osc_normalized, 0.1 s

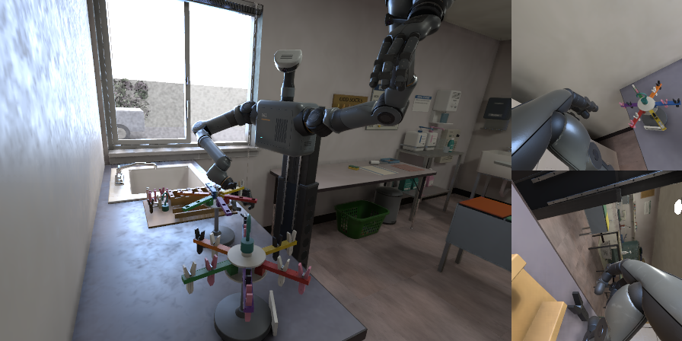R 317 37 35, 22 63 -75, -88 46 13, 19, tips 17 21 107, 26 71 109, 6 44 75, -13 40 67. L 441 606 580, 0 0 -100, -100 0 0, 96, tips 17 13 122, 29 -106 123, 6 -107 125, -18 -107 121. Base. Camera 1024 818 535, -67 -69 -28, -73 68 6

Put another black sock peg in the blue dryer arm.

[0.000, 0.001, -0.028, 0.006, 0.000, -0.013, 0.59, 0.000, 0.000, 0.000, 0.000, 0.000, 0.000, 0.000, 0.000, 0.000, 0.000, 0.000, 0.000, 0.000, 0.000, 0.000, 0.000, 0.000, 0.000, -1.00, 0.000, 0.000, 0.000, 0.000, 0.000, 0.000, 0.000, 0.000, 0.000, 0.000, 0.000, 0.000, 0.000, 0.000, 0.000]
